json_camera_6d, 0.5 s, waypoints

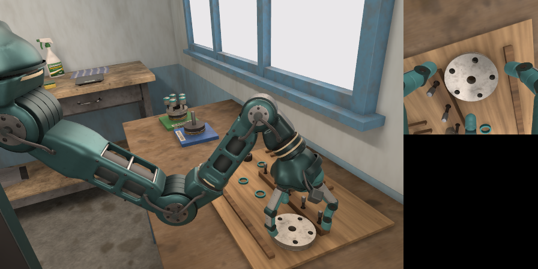R 197 174 603, 10 90 42, -89 -11 45, 106, tips 0 -62 153, 53 31 153, -53 31 152. Base. Camera 498, -10 -90 -43
{"arm": {"position": [0.197, 0.174, 0.603], "rotation": [-0.451, 0.415, -0.790, -0.886, -0.107, 0.450], "gripper": 0.106, "thumb": [0.000, -0.062, 0.153], "index": [0.053, 0.031, 0.153], "middle": [-0.053, 0.031, 0.152]}, "base": [0.000, 0.000, 0.000]}

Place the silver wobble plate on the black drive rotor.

{"arm": {"position": [0.198, 0.183, 0.614], "rotation": [-0.409, 0.431, -0.805, -0.907, -0.098, 0.409], "gripper": 0.107, "thumb": [0.000, -0.062, 0.153], "index": [0.053, 0.031, 0.153], "middle": [-0.054, 0.031, 0.152]}, "base": [0.000, 0.000, 0.000]}
